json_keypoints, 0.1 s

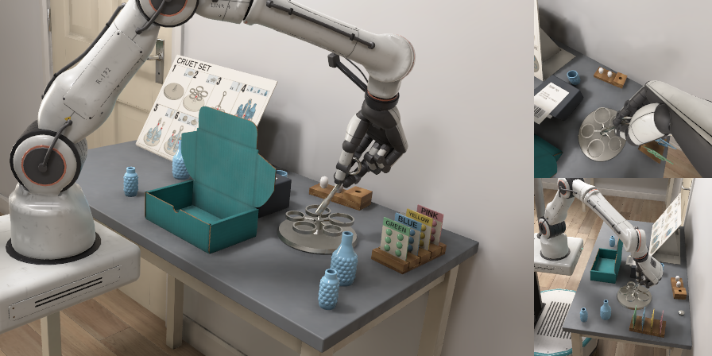R 573 -290 948, -32 26 -91, 95 8 -31, 0, tips 21 57 176, 34 71 178, 9 72 177, -14 61 79, -32 59 72. Base. Camera -476 -986 1388, 71 62 -35, 68 -73 8
{"arm": {"points": [611.6, -320.4, 1057.1, 563.8, -290.5, 950.7, 582.7, -288.9, 944.5], "thumb": [21.4, 56.5, 176.3], "index": [34.2, 71.0, 178.1], "middle": [8.7, 72.3, 177.2], "ring": [-14.0, 61.0, 79.4], "little": [-31.6, 59.2, 72.1]}, "base": [0.0, 0.0, 0.000]}

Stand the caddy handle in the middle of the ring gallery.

{"arm": {"points": [611.6, -320.2, 1058.4, 563.6, -290.2, 952.2, 582.6, -288.6, 945.9], "thumb": [22.4, 62.4, 174.7], "index": [32.5, 67.7, 177.6], "middle": [8.7, 70.5, 176.6], "ring": [-14.3, 60.6, 79.9], "little": [-30.8, 59.2, 72.5]}, "base": [0.1, 0.0, 0.000]}
